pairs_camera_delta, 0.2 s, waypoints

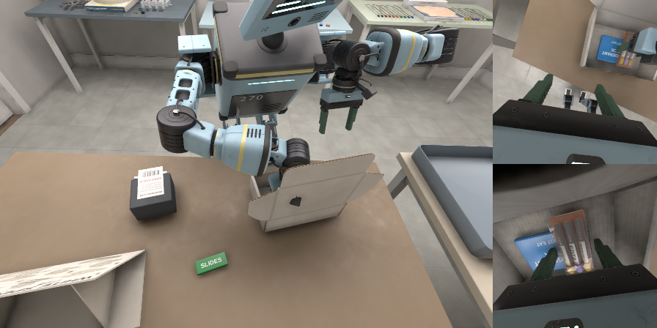R 120 116 742, -2 65 76, -97 17 -17, 70. L 280 -114 724, 3 82 57, -98 15 -16, 80. Base. Camera 667, 3 -65 -76

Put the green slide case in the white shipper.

R: position x=+1 y=-14 z=-17 rotation rx=+0.0 ry=-0.1 rz=-0.1 | L: position x=+0 y=+0 z=+0 | base forward=+0 left=+0 turn_left=+0.0
